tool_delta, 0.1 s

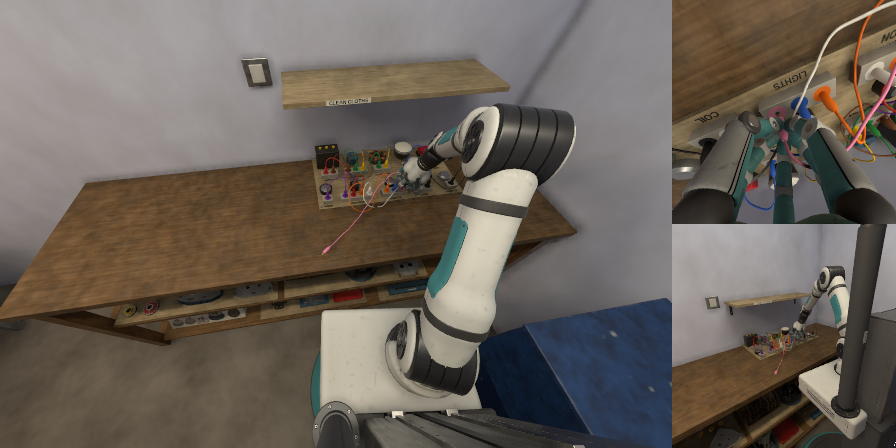R 281 650 673, -18 92 35, -37 -39 84, 6, tips 0 -14 146, 11 -3 148, 5 8 146, -6 8 146, -11 -3 147. Base. Camera 723, 0 81 58, 100 0 0

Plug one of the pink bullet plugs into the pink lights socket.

R500498504500500500498t500516490i472508480m486480482r514480483l526508481 B500500500
